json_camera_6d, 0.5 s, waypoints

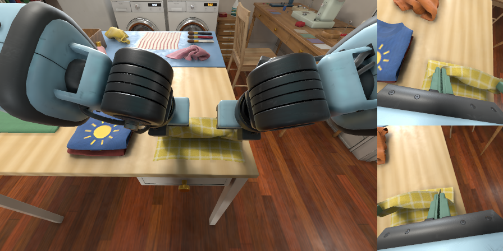R 113 -5 380, 3 13 99, 100 1 -3, 2. L -52 -11 384, 2 14 99, 100 2 -3, 2. Base. Camera 1171, 0 -67 -75
{"right": {"position": [0.113, -0.005, 0.380], "rotation": [0.017, -0.991, 0.133, 1.000, 0.014, -0.028], "gripper": 0.002}, "left": {"position": [-0.052, -0.011, 0.384], "rotation": [0.021, -0.990, 0.140, 0.999, 0.017, -0.027], "gripper": 0.002}, "base": [0.000, 0.000, 0.000]}

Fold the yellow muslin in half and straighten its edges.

{"right": {"position": [0.111, 0.050, 0.376], "rotation": [0.014, -1.000, -0.026, 0.999, 0.015, -0.029], "gripper": 0.000}, "left": {"position": [-0.054, 0.044, 0.381], "rotation": [0.021, -1.000, -0.016, 0.999, 0.021, -0.025], "gripper": 0.001}, "base": [0.000, 0.000, 0.000]}
